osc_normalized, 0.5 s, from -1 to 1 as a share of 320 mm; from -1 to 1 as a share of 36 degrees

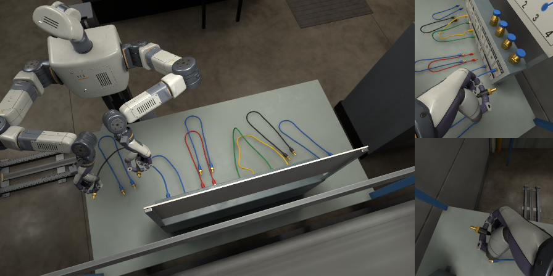R 625 -70 203, 59 33 -73, -5 -89 -44, 2, tips 19 33 106, 19 57 108, 6 45 62, -10 43 56, -22 42 51. L 611 109 269, 61 -38 -69, -9 -90 42, 3, tips 19 -33 106, 18 -57 108, 7 -45 62, -10 -42 56, -22 -42 51. Base. Camera 980 251 1350, -37 13 -92, 27 96 2

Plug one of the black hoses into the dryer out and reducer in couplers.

[-0.033, 0.024, 0.187, 0.229, -0.137, 0.209, 1.00, -0.003, -0.028, 0.019, -0.005, 0.025, 0.022, 0.000, 0.000, 0.000, -0.002, -0.002, 0.001, 0.000, 0.003, -0.002, 0.000, 0.000, 0.005, 0.000, 0.000, 0.000, 1.00, 0.000, 0.000, 0.000, 0.000, 0.000, 0.000, 0.000, 0.000, 0.000, 0.000, 0.000, 0.000, 0.000, 0.000, 0.000, 0.000, 0.000, 0.000]
